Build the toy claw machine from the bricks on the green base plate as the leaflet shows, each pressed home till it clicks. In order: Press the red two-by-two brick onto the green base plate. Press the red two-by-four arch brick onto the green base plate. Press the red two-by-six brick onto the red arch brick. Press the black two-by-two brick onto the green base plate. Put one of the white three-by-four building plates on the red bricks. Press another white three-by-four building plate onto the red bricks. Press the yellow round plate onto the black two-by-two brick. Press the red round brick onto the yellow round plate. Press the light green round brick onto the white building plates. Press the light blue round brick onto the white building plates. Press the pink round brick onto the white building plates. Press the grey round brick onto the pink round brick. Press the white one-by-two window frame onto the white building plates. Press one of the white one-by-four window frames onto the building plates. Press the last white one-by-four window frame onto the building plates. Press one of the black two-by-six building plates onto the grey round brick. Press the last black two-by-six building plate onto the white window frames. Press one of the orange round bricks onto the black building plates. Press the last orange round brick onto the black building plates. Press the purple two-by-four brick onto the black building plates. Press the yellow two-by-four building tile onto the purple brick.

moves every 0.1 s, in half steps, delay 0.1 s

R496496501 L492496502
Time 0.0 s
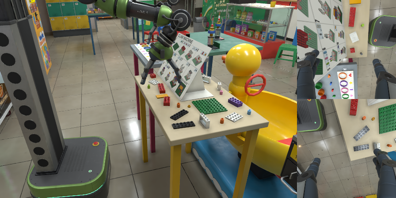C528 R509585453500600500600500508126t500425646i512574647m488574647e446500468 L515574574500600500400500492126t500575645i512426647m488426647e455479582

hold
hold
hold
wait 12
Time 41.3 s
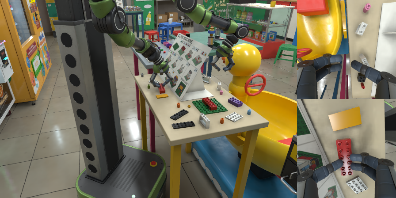C528 R513630537500600500400500492015t500484629i512515631m488515631e460529471 L603615551500600500400500492018t500518630i512483630m488483631e543519546

hold
R497494500
R499484499
R499472496
R503464489499498499500
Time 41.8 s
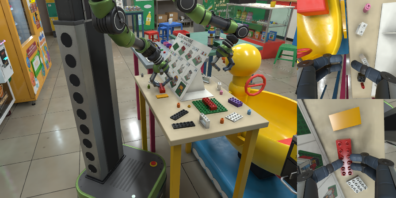C528 R513629537500600500400500492015t500484629i512515631m488515631e460529469 L603615551500600500400500492018t500518630i512483630m488483631e543519546

R515460462499494499500
R529460430499488499500
R541464395500486497500
R549468369501484496500
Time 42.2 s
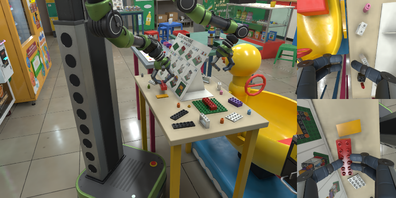C528 R517622529500600499401500487015t500484629i512515631m488515631e455533457 L602615551500600500400500492018t500518630i512483630m488483631e543519546

R553470356503486494500
R554470352501490493500
R559472353498494493500
R569476358494496494500
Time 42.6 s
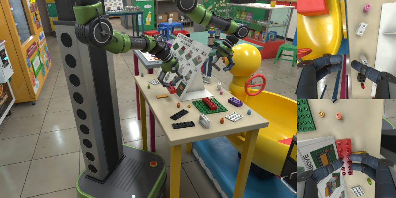C528 R526617504503600501402503480015t500484629i512515631m488515631e446535443 L603615551500600500400500492018t500518630i512483630m488483631e543519546

R589486377493498499500
R612496402493500502500
R628506440499500504500
R627514473500500506500
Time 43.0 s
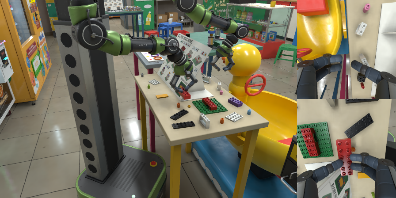C528 R540614485503600499402503478015t500484629i512515631m488515631e448535443 L602614551500600500400500492018t500518630i512483630m488483631e543519546

R599522493501498504500
R564526500503498503500
R530524501
R510518501
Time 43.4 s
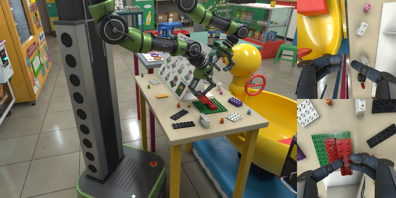C528 R560619482499600500403499478015t500484629i512515631m488515631e468531450 L603615551500600500400500492018t500518630i512483630m488483631e543519546

hold
R497504500
hold
hold
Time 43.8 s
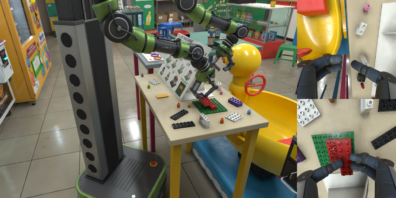C528 R560621482500600500403500478015t500484629i512515631m488515631e469531450 L602615551500600500400500492018t500518630i512483630m488483631e543519546

hold
hold
hold
R497516500
R499534501
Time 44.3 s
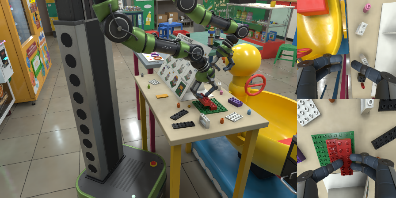C528 R561621482500600500403500478015t500484629i512515631m488515631e468531450 L603615551500600500400500492018t500518630i512483630m488483631e543519546

R501536501
R501524501
R500514500
R499510499
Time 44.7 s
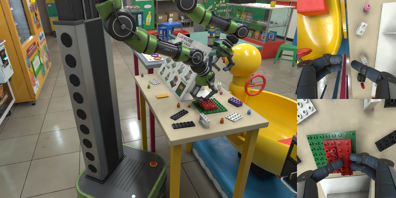C528 R561627482500600500403500478015t500484629i512515631m488515631e472530452 L603615551500600500400500492018t500518630i512483630m488483631e543519546

hold
hold
hold
hold
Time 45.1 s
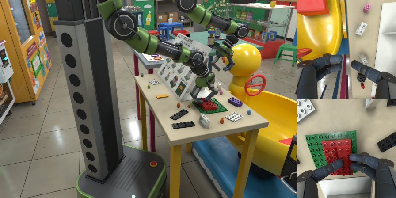C528 R561628482500600500403500478015t500484629i512515631m488515631e473530452 L602615551500600500400500492018t500518630i512483630m488483631e543519546

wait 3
R499508499
R499514499
R496520499
R496526499
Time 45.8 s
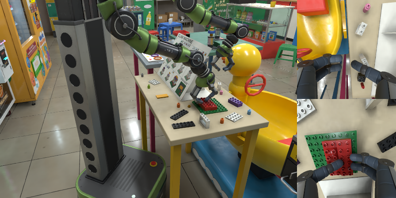C528 R561628482500600500403500478015t500484629i512516630m488516630e474529452 L602614551500600500400500492018t500518630i512483630m488483631e543519546

R494530497
R494534497
hold
hold
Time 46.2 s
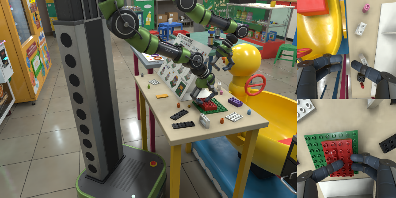C528 R562629482501600500403501478015t500485627i512517629m488517629e475529453 L602614551500600500400500492018t500518630i512483630m488483631e544519546

hold
hold
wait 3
R496518499t500505498i500494499m500494499 L486508523
R499510499t500499500i500499500m500499500 L468516550
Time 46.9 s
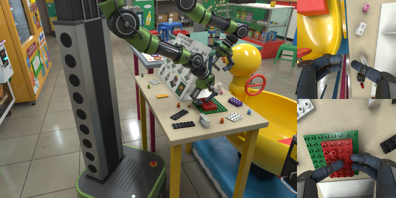C528 R562630482501600500403501478015t500485627i512518629m488518629e476529453 L602615552500600500400500492018t500518630i512483630m488483631e543519546

R499502499t500498500i500501500m500501500 L446524581500502500500
R499494499 L431526600500502503500
R497486500 L414520612
R497480500 L408512609
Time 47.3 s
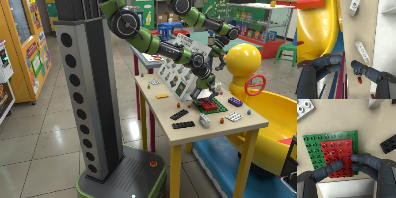C528 R562629482500600500403500478017t500484626i512518629m488518629e475529452 L591619568499600499400499492018t500518630i512483630m488483631e534524552

R494474500t500498501i500500501m500500501 L419516586501502499500
R494470497500502500500t500498503i500499502m500499502 L441526557503502497500
R489464492503510503500t500499502i500500501m500500501 L468528530
R480462483507522504500t500499502i500499501m500499501 L489522511
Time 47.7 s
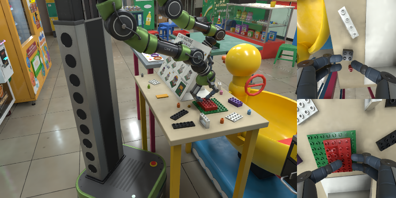C528 R561624482499600501402500480019t500482629i512518630m488518630e471530451 L580623581500600499400500493018t500518630i512483630m488483631e526527554

R456470468516548510500 L497510503
R429482450524576515500
R404490435529600517500
R390490427530616515500
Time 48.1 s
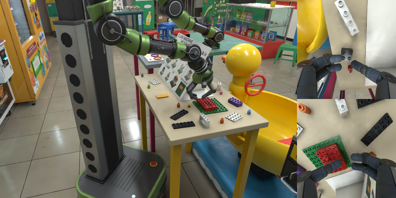C528 R551620475495599515402492519019t500481629i512517631m488517631e458534446 L580625581500600500400500493018t500518630i512483630m488483631e527527555

R384490424527624512500
R384490424524628510500
R386492425520630505500
R386492428517630503500
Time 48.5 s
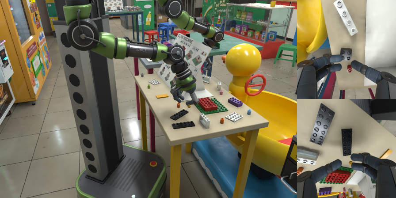C528 R533618463504595530435480574019t500481630i512517631m488517631e442535441 L579625581500600500400500493018t500518630i512483630m488483631e527527555

R383492428513630498500
R380490428510630496500
R380490428504626493500
R383488431500618492500
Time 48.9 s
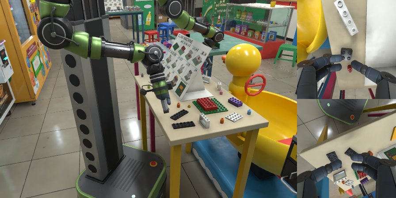C528 R513617451529593524506473596019t500481630i512517631m488517631e421532436 L580625581500600500400500493018t500518630i512483630m488483631e527527555

R397490439497600492500
R417490450496580493500
R443494464494554494500
R463496478496534496500
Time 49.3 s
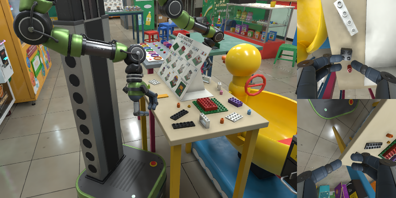C528 R495615439542591500560472575019t500481630i512517631m488517631e406526430 L580625581500600500400500493018t500518630i512483630m488483631e527527555

hold
R493498496
hold
hold
hold
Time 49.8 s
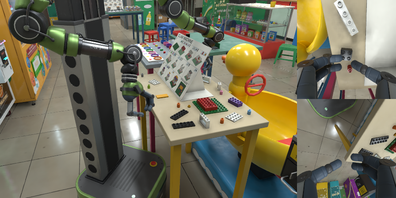C528 R493614438542590496565473571019t500481630i512517631m488517631e405525429 L580625581500600500400500493018t500518630i512483630m488483631e527527555

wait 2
L500512497
L501522496
L503528497
L501524499
L500518500
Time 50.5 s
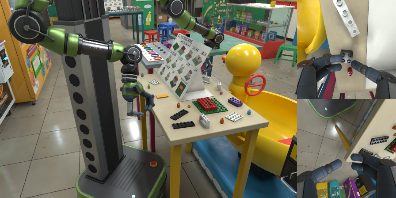C528 R493614438542590496565473571019t500481630i512517631m488517631e405525429 L580628581500600500400500493018t500518630i512483630m488483631e531525556

L499510499
hold
hold
hold
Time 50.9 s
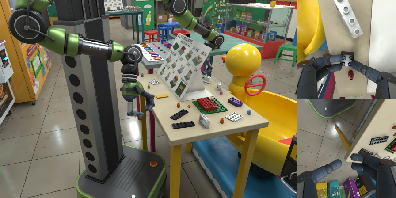C528 R493614438542590496565473571019t500481630i512517631m488517631e405525429 L580631580500600500400500493018t500518630i512483630m488483631e533524557

Lt500494499i500505500m500505499
hold
L499500501t500498498i500501499m500502499
Lt500493495i500504497m500505497
Lt500489493i500507496m500508496
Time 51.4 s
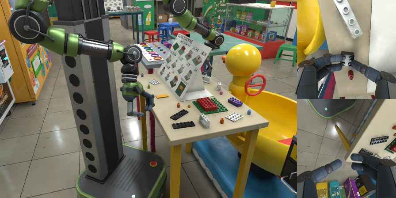C528 R493614438542590496565473571019t500481630i512517631m488517631e405525429 L580630580500600500400500493017t500518630i512483631m488484631e533524557

Lt500489494i500508496m500508496
hold
hold
L497494500t500495497i500504498m500504498
L497492500t500501500i500501500m500501500
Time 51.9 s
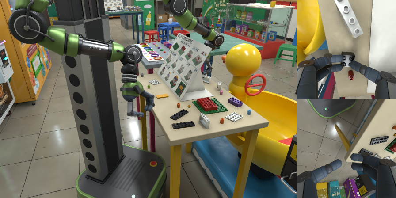C528 R493614438542590496565473571019t500481630i512517631m488517631e405525429 L580630581500600500400500493015t500516629i512484630m488484630e533524557

Li500499500m500499500
L499500499t500501500
Lt500501500m500498500
Li500499500
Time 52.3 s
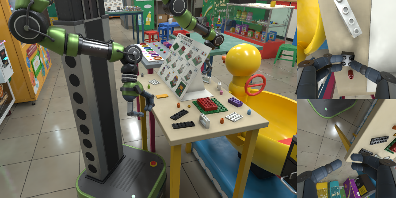C528 R493614438542590496565473571019t500481630i512517631m488517631e405525429 L580630580500600500400500493017t500517629i512484630m488483631e532524557

L497500500
Lt500497501i500504501m500504500
Lt500496501m500505500
Lt500496500i500505500m500505500
Lt500498498i500502498m500501499
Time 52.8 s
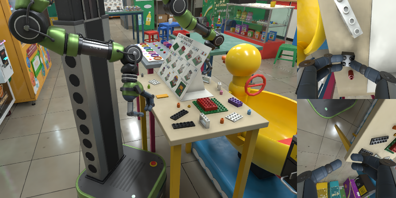C528 R493614438542590496565473571019t500481630i512517631m488517631e405525429 L580630581500600500400500493015t500516630i512485631m488485631e532524557

Lt500493495i500505496m500504497
Lt500489493i500508495m500507496
Lt500488493m500508496
hold
hold
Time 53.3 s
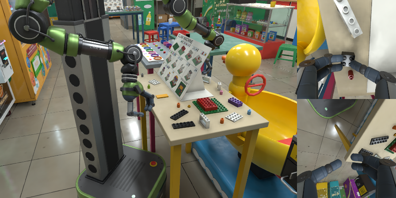C528 R493614438542590496565473571019t500481630i512517631m488517631e405525429 L580630581500600500400500493014t500516630i512485631m488485631e532524557

L499492499
L499482499
L500472497499502499500
L508464494500506497500
L531454474503518494500
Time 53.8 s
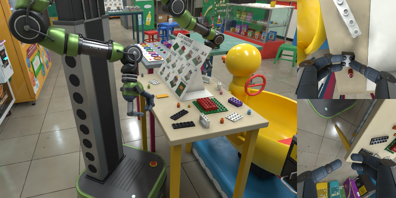C528 R493614438542590496565473571019t500481630i512517631m488517631e405525429 L580627580500600500400500494014t500516630i512485631m488485631e529526555

L556446448506532491500
L571444416507548493500
L570448387506556494500
L556458365503562500500
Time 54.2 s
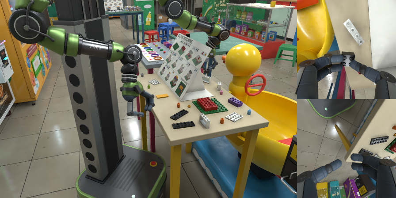C528 R493614438542590496565473571019t500481630i512517631m488517631e405525429 L589619573504600502401504511014t500516630i512485631m488485631e528527550

L535468350500562503500
L512478341497562506500
L492488339496562507500
L478496339494562509500
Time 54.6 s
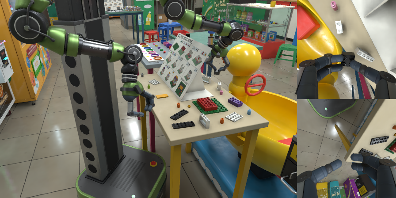C528 R493615437542590496565473571019t500481630i512517631m488517631e405525429 L596613547504600502412502547014t500516630i512485631m488485631e529527540

L469502339496564510500
L461508342497566509500
L451510349499566504500
L434512364499564501500
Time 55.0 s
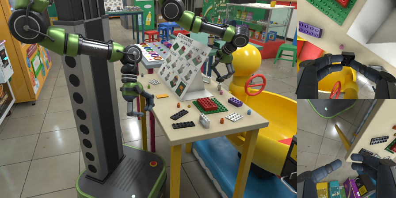C528 R493615437542590496565473571019t500481630i512517631m488517631e405525429 L591614515498600500441499580014t500516630i512485631m488485631e526527527

L423514384499560499500
L428520416499550496500
L443528444499536496500
L466528472497520497500
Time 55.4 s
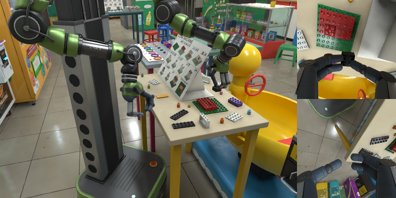C528 R493615437542590496565473571019t500481630i512517631m488517631e405525429 L580616497499600501469499595014t500516630i512485631m488485631e519529523

L486522489
L496512499
hold
hold
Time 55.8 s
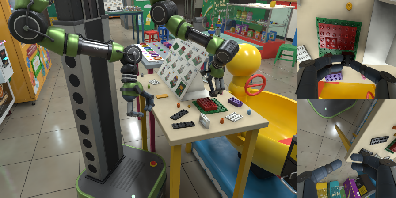C528 R493615437542590496565473571019t500481630i512517631m488517631e405525429 L576620493500600500478500597014t500516630i512485631m488485631e517529523

hold
hold
hold
hold
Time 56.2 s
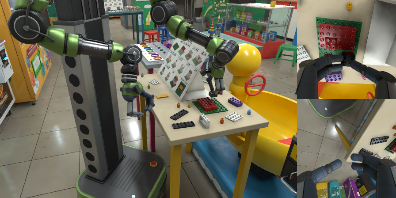C528 R493615437542590496565473571019t500481630i512517631m488517631e405525429 L576621493500600500477500597014t500516630i512485631m488485631e516530523

hold
hold
L500500503
hold
L500500503
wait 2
L501520501
L501536501
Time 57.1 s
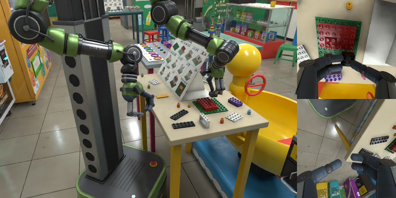C528 R493615437543590496565473571019t500481630i512517631m488517631e405525429 L576621493500600500477500597014t500516630i512485631m488485631e517529523

L501536501500502500500
L499524501
L497514500
L496510501
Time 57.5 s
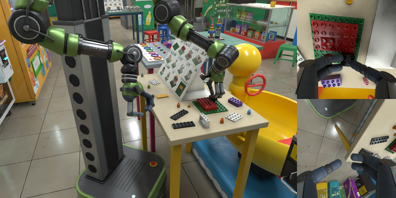C528 R493615437542590496565473571019t500481630i512517631m488517631e405525429 L577627493500600500478500598014t500516630i512485631m488485631e520528520

hold
hold
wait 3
L499500501
hold
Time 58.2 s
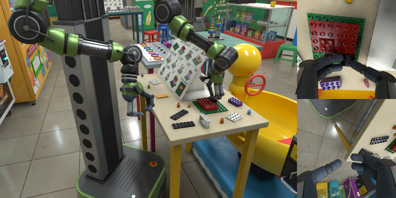C528 R493615437543590496565473571019t500481630i512517631m488517631e405525429 L576628493500600500478500598014t500516630i512485631m488485631e520528520

hold
L499506501
L499512501
L499516501
L499520501
L499516501
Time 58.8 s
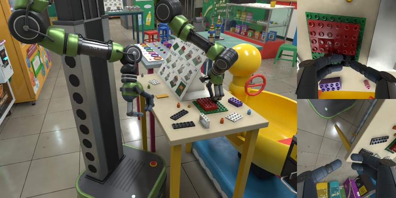C528 R492614437543590496565472571019t500481630i512517631m488517631e405525429 L576629493500600500478500598015t500516629i512484631m488484631e522527519

hold
hold
L499514501500500500500
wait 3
L499510501t500494497i500505498m500505498
L500506503t500499500i500501500m500501500
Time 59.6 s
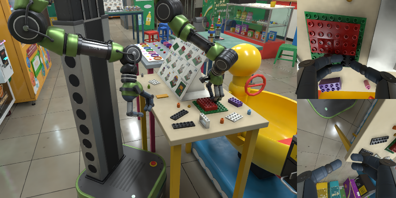C528 R492615437543590496565472571019t500481630i512517631m488517631e405525429 L576629493500600501478499598015t500516628i512485630m488484630e522527519

L500500503t500502500i500498500m500498500
L500496503t500503500i500497500m500497500
L499490501i500497500m500497500
L499484501
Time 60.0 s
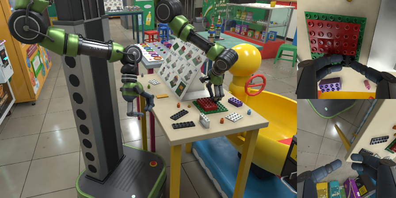C528 R493615437542590496565473571019t500481630i512517631m488517631e405525429 L576629493500600500478500598017t500518628i512483630m488483630e521527519

L499478501i500498500m500498500
L499472501499498499500t500505501i500495500m500495500
L500464497499492496500t500507501i500494500m500494500
L504460490494480492500
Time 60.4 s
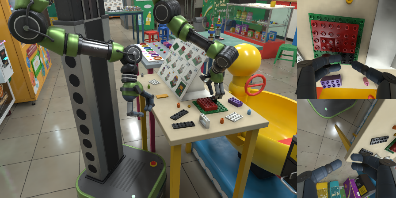C528 R493614437543590496565473571019t500481630i512517631m488517631e405525429 L576625493500600500477500597026t500522629i512479630m488479630e518529522

R499500501 L514470477488454480500
L522482466483426472500
L528492454477404466500
L529496450474390464500
